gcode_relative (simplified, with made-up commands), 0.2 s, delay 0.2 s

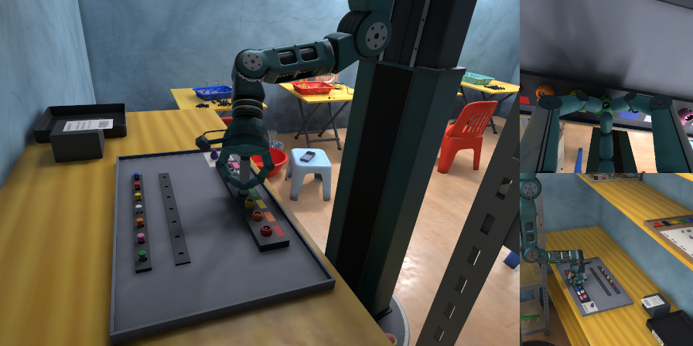R 353 9 35, 0 -1 -100, -53 -85 0, 14, tips 0 -16 136, 13 8 136, -12 7 135. Base. Camera 671 536 394, -50 -74 -46, -84 54 5

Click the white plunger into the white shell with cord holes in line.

G91 G1 X4.6 Y-0.8 Z1.7 A0.0 B0.0 C-0.5 S18.7
M100 (thumb) 0.0 -2.7 0.2
M100 (index) 2.7 1.3 0.0
M100 (middle) -1.3 0.6 0.4
